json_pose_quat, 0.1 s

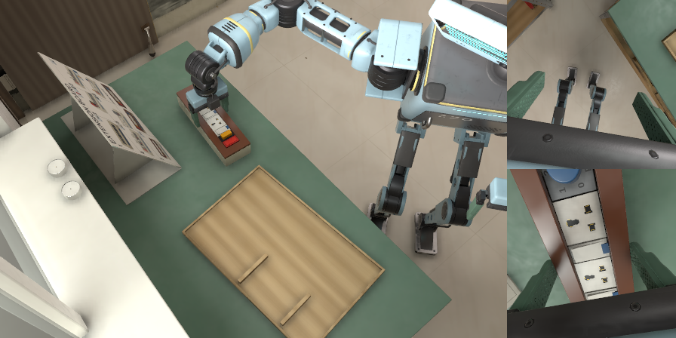R 171 -735 66, -1 -1 -100, -72 69 0, 89. L 462 16 260, 0 0 -100, 0 -100 0, 110. Base. Camera 1002 -358 1204, -50 -16 -85, -23 97 -4
{"right": {"position": [0.171, -0.735, 0.066], "rotation": [0.007, 0.394, -0.919, 0.004], "gripper": 0.089}, "left": {"position": [0.462, 0.016, 0.260], "rotation": [0.000, 1.000, 0.001, 0.001], "gripper": 0.110}, "base": [0.000, 0.000, 0.000]}

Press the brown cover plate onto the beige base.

{"right": {"position": [0.170, -0.736, 0.069], "rotation": [0.007, 0.394, -0.919, 0.003], "gripper": 0.079}, "left": {"position": [0.462, 0.017, 0.259]}}
